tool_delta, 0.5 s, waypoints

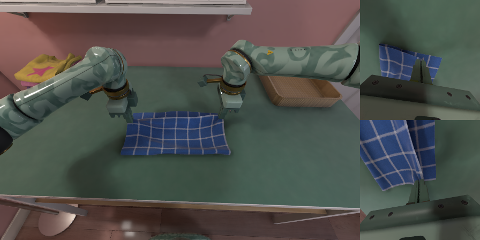R 150 406 346, 0 100 1, 0 -1 100, 1. L -177 409 329, 0 100 0, 0 0 100, 2. Base. Head 0 52. Camera 459, 0 78 62, 100 0 0

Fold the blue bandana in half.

R499505508501501500499 L500510507500500500498 B500500500
